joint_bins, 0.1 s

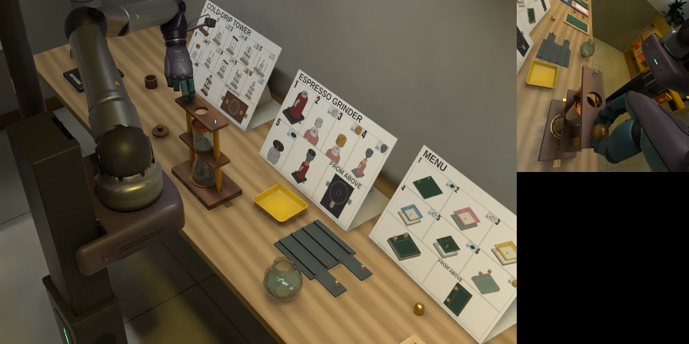R joints -75 70 -56 61 32 101 143, 416 356 289, 2 0 -100, -44 -90 -1, 18, tips 14 28 124, 24 61 125, 6 61 126, -10 43 56, -22 42 50. Torso joints 824. Base. Camera -359 -1049 1377, 44 61 -65, 81 -59 0

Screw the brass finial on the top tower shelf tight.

129 127 129 129 131 128 134 8 128 128 128 128 128 128 128 128 128 128 128 128 128 128 128 128 128 128 128
